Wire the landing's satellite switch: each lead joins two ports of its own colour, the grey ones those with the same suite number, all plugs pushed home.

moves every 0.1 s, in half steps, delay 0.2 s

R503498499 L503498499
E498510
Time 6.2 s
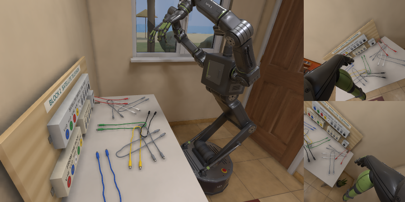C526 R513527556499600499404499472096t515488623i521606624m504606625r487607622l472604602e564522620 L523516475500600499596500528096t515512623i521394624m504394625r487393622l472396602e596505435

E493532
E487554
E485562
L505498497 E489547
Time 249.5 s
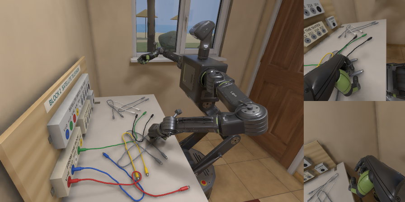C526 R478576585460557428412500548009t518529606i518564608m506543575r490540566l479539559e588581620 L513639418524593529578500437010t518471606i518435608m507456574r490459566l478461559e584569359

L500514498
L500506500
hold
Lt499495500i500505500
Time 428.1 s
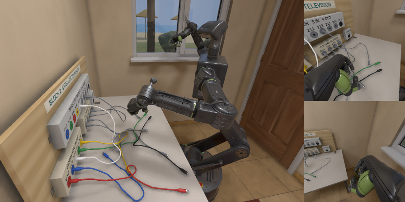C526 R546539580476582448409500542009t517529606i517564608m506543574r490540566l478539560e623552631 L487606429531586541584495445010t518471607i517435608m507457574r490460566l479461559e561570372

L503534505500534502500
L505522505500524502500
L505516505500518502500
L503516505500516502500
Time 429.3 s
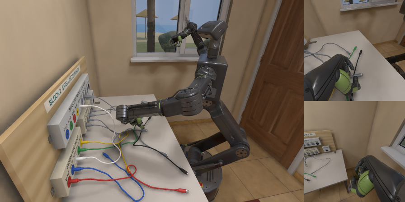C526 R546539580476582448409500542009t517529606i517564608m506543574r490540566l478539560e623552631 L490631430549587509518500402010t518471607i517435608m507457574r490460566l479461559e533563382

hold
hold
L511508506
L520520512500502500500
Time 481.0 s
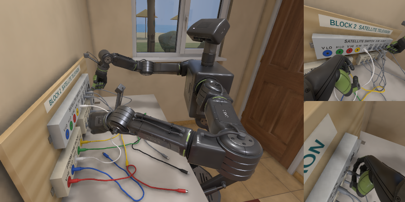C526 R413590462470577444479552583001t517536605i521557608m506545563r490544556l478542551e492566508 L453589383500564577600500500010t517471607i518435608m506456574r490460566l479461560e547562314

Rt505516491i503483488
hold
hold
R500494500497514505500t505520488i504481486r500499500
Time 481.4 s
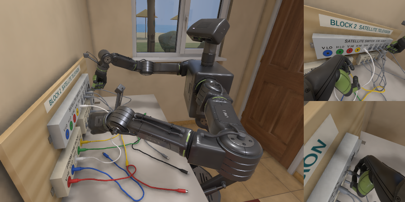C526 R413590462470577444479552583000t516536605i518557608m506545563r490544556l478542551e492566508 L453589383500564577600500500010t517471607i518435608m506456574r490460566l479461560e547562314

R498492499497524512500t507528480i507474478
R493490497498520510500t507528479i507474477
R488490497499510506500t507529478i507472475
R484490497i508471474
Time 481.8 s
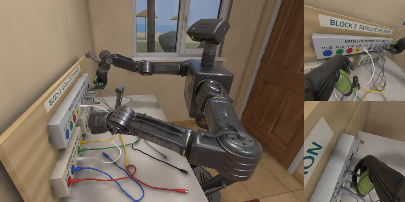C526 R412590461460575447486553584000t516537605i518558608m506545563r490543556l478542551e492567508 L453589383500564577600500500010t517471607i518435608m506456574r490460566l479461560e547562314

R481490498
R481490498
R483492499
R487492499
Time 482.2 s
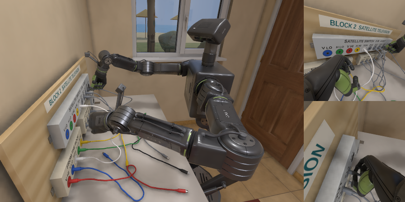C526 R410589460459575447487552584000t516539605i518560608m506545563r490543556l478542551e492565505 L453588383500564577600500500010t517471607i518435608m506456574r490460566l479461560e547562314

hold
hold
hold
R497494501499500502500
R504496502
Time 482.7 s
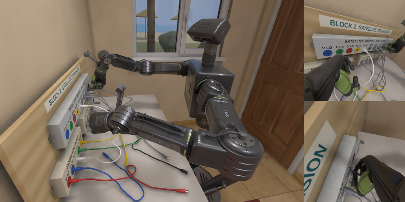C526 R410589460459575447488552584000t516539605i518560608m506545563r490543556l478542551e492565505 L453588383500564577600500500010t517471607i518435608m506456574r490460566l479461560e547562314

R504496502
hold
R502494501500500500500
hold
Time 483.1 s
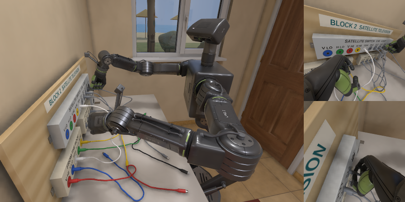C526 R410589460459574447487553584000t517539605i518560608m506545563r490543556l478542551e492566506 L453589383500564577600500500010t517471607i518435608m506456574r490460566l479461560e547562314

hold
R502496501t506526479i508469476 L517478506497500501500
Rt504520487i506475483m500499502r500499502l500499501 L534456512494500499500
R504496500t502505496i502490494m500499506r500498506l501498505 L547438517491500500500
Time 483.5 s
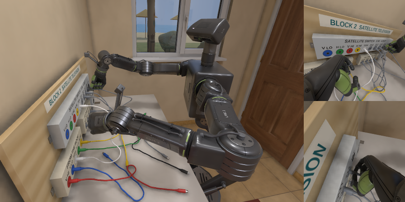C526 R410589460459575447488552584000t517539605i518560608m506545563r490543556l478542551e492566506 L453588383500564577600500500010t517471607i518435608m506456574r490460566l479461560e548562314

R506494501t501492501i500503499m500499510r500497507l501498506 L554428521489500499500
R514478502t501490501i500505499m500499509r500499507l501498507 L559424521489500499500
R529458505t500489502i499506500m500500505 L561422520489502499500
R551452508t500494501m500500502r500501503e503484537 L561420520488502501500
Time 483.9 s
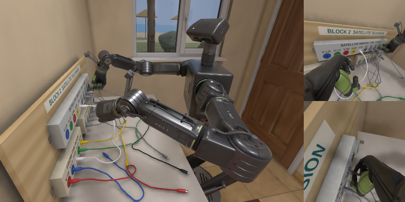C526 R411589461459574447488553584001t518536605i518561608m506543570r490540562l479540556e492566507 L463575387500570572600500501010t517471607i518435608m506456574r490460566l479461560e553562314

R567460518t500499500r500500502l500500501e506482558 L561420521487502500500
R573476532504494500500i500499500m500500501e513482572 L559422525487502499500e486488502
R571492546507488499500e518492579 L559422525489502499500e473474505
R564516563513482501500e525512584 L556424522489502499500e472470507
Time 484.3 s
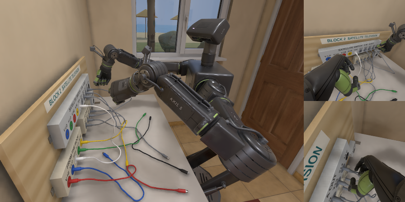C526 R422580462458574447486552584011t518528606i517566608m506543574r490540566l479539559e494562519 L477558390499576565600501500010t517471607i518435608m506456574r490460566l479461560e551560314

R551534576518474504500 L551432519489502499500
R544546582520470505500 L543444516492500498500
R539546582519470507500 L533458513495500497500
R539546582519470507500 L518476508
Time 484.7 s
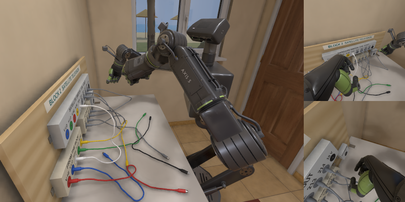C526 R435584477464579450471542586010t518529606i517565608m506543574r490540566l478539559e501567538 L488543394499581559600501500010t517471607i518435608m506456574r490460566l479461560e545553315

R538546584518470508500
R538546584517470510500e576518584
R539546582516470512500e585520579 L502498501
R539546582516470514500e594526572
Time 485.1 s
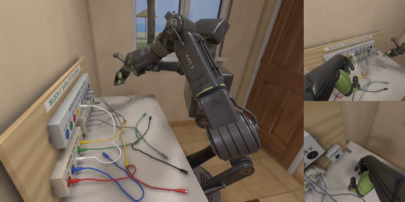C526 R443595495470584454450527582010t518529606i517565608m506543574r490540566l478539559e516573557 L491539395500582557600500500010t517471607i518435608m506456574r490460566l479461560e543551316

R538548584516470514500e606516571
R535544580513470515500
R534540573511472514500 L502498501499500502500
R529532560510478511500
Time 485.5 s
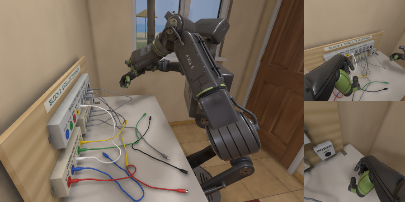C526 R451606514471586458430511571010t518529606i517565608m506543574r490540566l478539559e538576573 L491539395500582558600500500010t517471607i518435608m506456574r490460566l479461560e543551316

R521524545507484510500
R511512523502490505500
hold
R500500500
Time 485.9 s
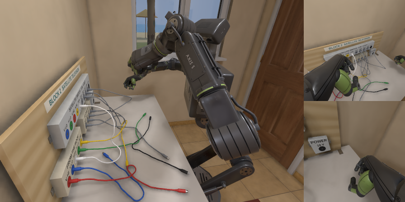C526 R457613526470587460419500559010t518529606i517565608m506543574r490540566l478539559e552574578 L491539395500582557600500500010t517471607i518435608m506456574r490460566l479461560e543551316

hold
hold
hold
hold
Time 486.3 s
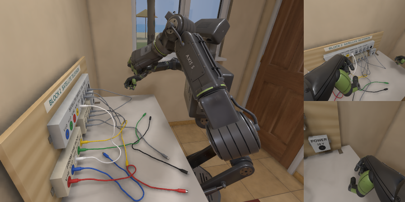C526 R457613526471586459419500559010t518529606i517565608m506543574r490540566l478539559e552574578 L491539395500582557600500500010t517471607i518435608m506456574r490460566l479461560e543551316

R500498500
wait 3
B499502506
B496507515
B493511526
B490516537
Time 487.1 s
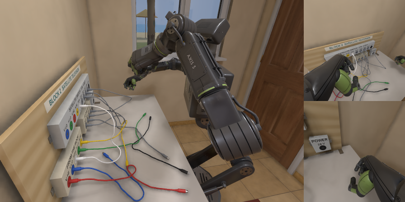C526 R455613523471586458418500557010t518529606i517565608m506543574r490540566l478539559e550574576 L492539393499582557600500502010t517471607i518435608m506456574r490460566l479461560e546551314

B488520547
B486523554
R501498498 B484526562
B482528568
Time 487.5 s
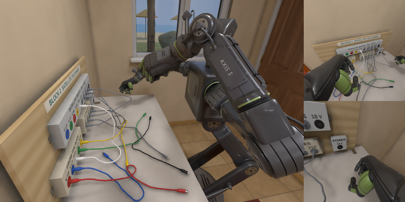C526 R451613496477586455411500545010t518529606i517565608m506543574r490540566l478539559e537574563 L506539372491582556599500516010t517471607i518435608m506456574r490460566l479461560e570551303

B480529572
B479531575
B479532577
B479532578
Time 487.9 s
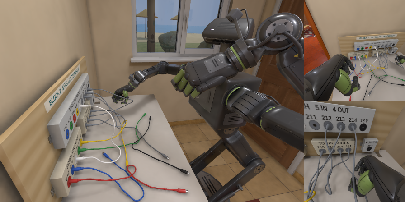C526 R451613454488586451403500524010t518529606i517565608m506543574r490540566l478539559e521574538 L531539345479582553593500537010t517471607i518435608m506456574r490460566l479461560e609551291

B480531576
B481529572
B482527568
R510496494501498502500t498495501 B501498494
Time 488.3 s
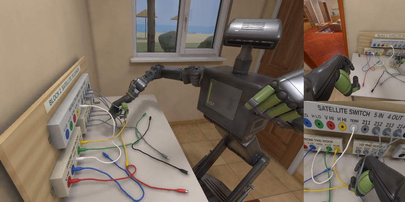C526 R456612416498585448400502506005t519533606i518565608m506543574r490540566l478539559e511573510 L563539324467582547582500557010t517471607i518435608m506456574r490460566l479461560e652551289

R534498462t498490502i500501500 B508487468
Rt498488502
Rt498486502
Rt497486502
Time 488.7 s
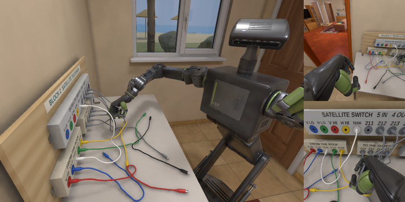C526 R456611419500583444400505507004t519536605i517566608m506543574r490540566l479539559e512572513 L562539325468582547583500556010t517471607i518435608m506456574r490460566l479461560e650552289

Rt497487502
Rt497488501
hold
Ri500499500
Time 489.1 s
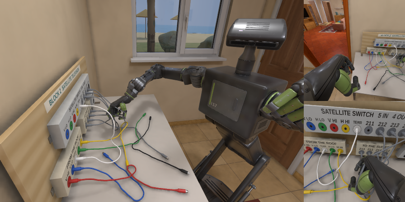C526 R456611418498585447400502507010t518529606i518566608m506543574r490540566l479539559e512572512 L563539325467582547583501557010t517471607i518435608m506456574r490460566l479461560e651551289

Rt498491500
R502496496500500500500t498492499
hold
hold
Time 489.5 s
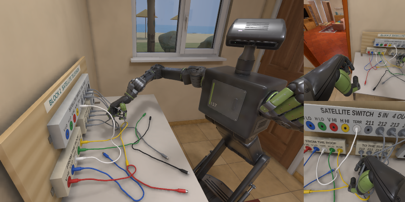C526 R455612418499584446400504507012t517527605i518565608m506543574r490540566l479539559e512572512 L562539325468582547583500556010t517471607i518435608m506456574r490460566l479461560e650551289

Rt500493500
hold
hold
R506498522504500502500t499497502i500497500
